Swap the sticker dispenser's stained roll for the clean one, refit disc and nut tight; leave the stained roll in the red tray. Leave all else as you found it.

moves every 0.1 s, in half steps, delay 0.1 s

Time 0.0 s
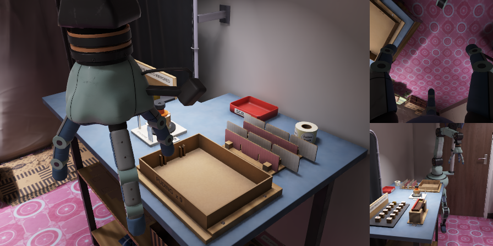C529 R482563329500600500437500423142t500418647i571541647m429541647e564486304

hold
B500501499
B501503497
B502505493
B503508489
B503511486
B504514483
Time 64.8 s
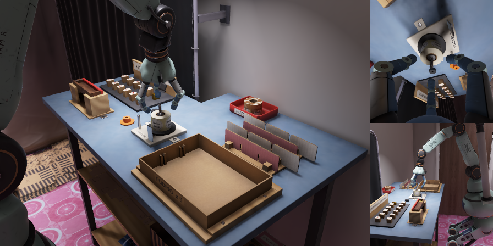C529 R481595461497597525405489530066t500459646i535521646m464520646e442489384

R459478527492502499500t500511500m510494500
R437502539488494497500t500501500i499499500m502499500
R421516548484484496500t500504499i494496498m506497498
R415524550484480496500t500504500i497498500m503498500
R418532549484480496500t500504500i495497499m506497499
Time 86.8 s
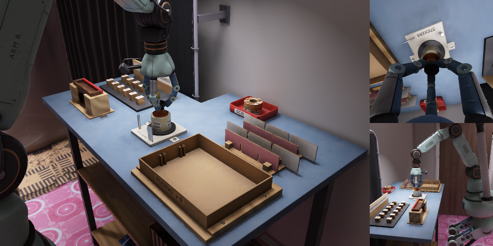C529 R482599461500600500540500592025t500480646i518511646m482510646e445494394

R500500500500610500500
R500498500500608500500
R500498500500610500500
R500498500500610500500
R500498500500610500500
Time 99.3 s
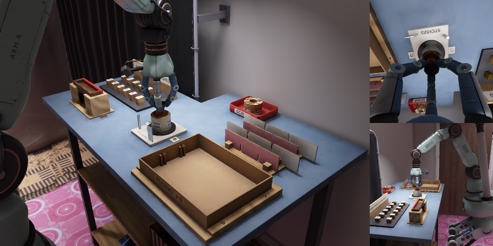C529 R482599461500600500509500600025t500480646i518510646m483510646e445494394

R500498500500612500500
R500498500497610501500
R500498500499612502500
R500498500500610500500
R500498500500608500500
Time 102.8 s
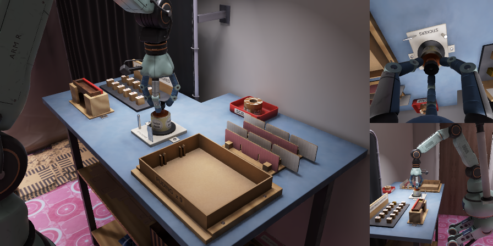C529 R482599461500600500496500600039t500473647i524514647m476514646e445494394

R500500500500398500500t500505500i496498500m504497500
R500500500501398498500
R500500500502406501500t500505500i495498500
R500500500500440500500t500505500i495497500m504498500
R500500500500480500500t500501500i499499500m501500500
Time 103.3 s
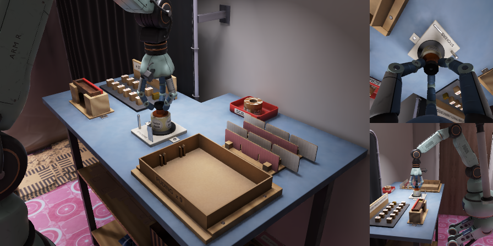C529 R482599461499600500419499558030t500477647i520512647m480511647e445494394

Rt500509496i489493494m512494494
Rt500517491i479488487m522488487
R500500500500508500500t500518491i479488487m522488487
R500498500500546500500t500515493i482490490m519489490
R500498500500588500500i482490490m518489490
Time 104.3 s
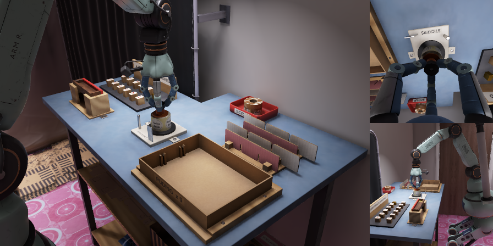C529 R482600461500600500519500598024t500480646i518510645m482510645e445494395

R500498500500612500500
R500498500500612500500t500521489
R500498500500606500500
R500498500500586500500
R500498500500564500500t500519491i477487486m522485486
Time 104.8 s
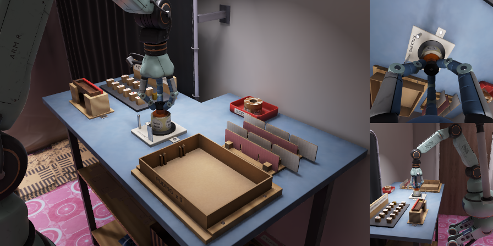C529 R481600461500600500592500540024t500480646i518510645m482511645e445494395

R500498500500556500500t500518491i478488487m521486487
R500498500500554500500
R500498500500556500500
R500498500500556500500
R500498500500554500500
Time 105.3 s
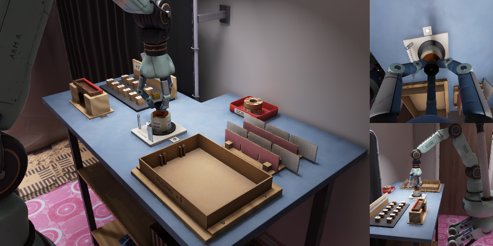C529 R482600461500600500600500492025t500480646i518510645m482511645e445494395

R500498500500554500500t500520489i475487484m523484484
R500498500500554500500t500521488i473487483m524482483
R500498500500556500500
R500498500500556500500t500521489
R502498501500554500500
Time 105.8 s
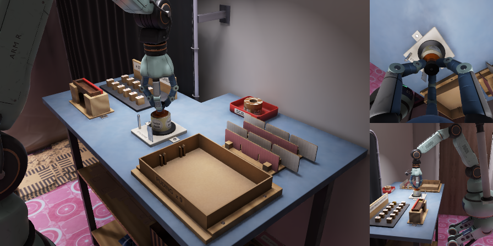C529 R481600461500600500580500440024t500480645i519508645m484512645e445494394

R502498501500540500500i471490483m521480484
R502498501500526500500
R500500500500496500500i470492483m520478484
hold
hold
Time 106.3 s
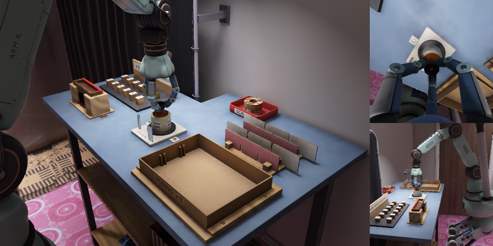C529 R481600461500600500571500430024t500480646i519508645m484512645e445494394

hold
hold
R500500500500496500500t500516492i476493488m518486489
R500500500500490500500t500506498i491498497m506494497
R500498500t500499500i501500500m499500500
R500496500t500497500i503501500m497501500
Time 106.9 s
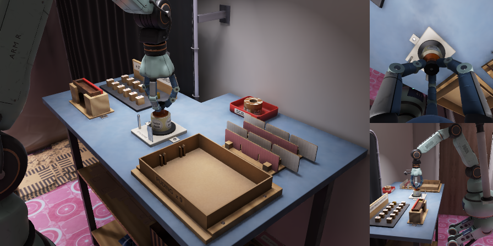C529 R481600461500600500575500434027t500479646i520509646m483512646e445494394

R500484500t500495500i504502500m496502500
R500470500t500482500i514510500m484508500
R498452495t500472500i523515500m475513500
R493442486t500477500i519513500m478511500
R480442468500502500500i512508500m486507500
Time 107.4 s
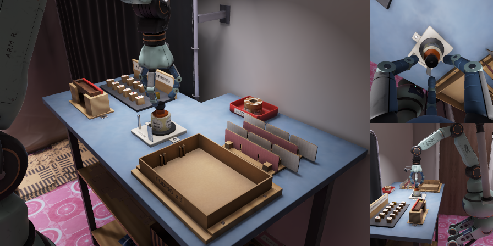C529 R481591460500600500574500433067t500457646i536519647m465521646e444492392

R470450451499504502500
R462458438499504502500
R458466432498504499500
R457472429i500501500
R458474432497502501500
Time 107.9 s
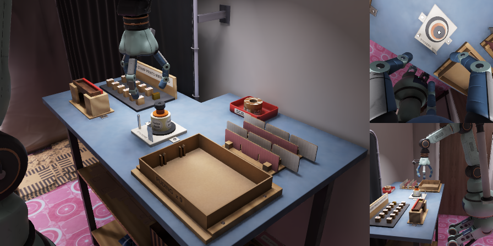C529 R470579443501600500572500431085t500449646i543525646m456526646e432483371

R465480443
R474484457499502502500
R485492477
hold
hold
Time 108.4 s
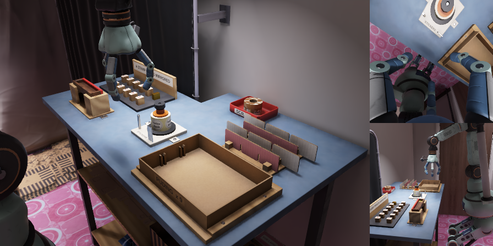C529 R464575434500600500571500430085t500449646i543525646m456526646e427481361

hold
hold
hold
hold
hold
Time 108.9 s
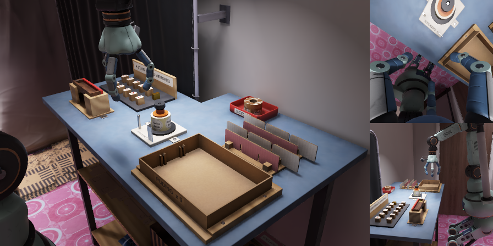C529 R464575434500600500571500430085t500449646i543525646m456526646e427481361

hold
hold
hold
hold
hold
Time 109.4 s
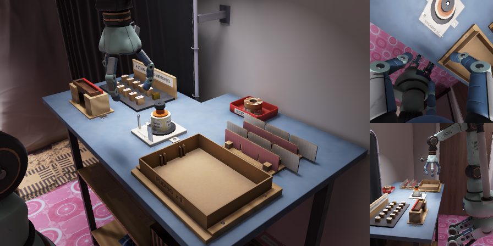C529 R464575434500600500571500430085t500449646i543525646m456526646e427481362

done
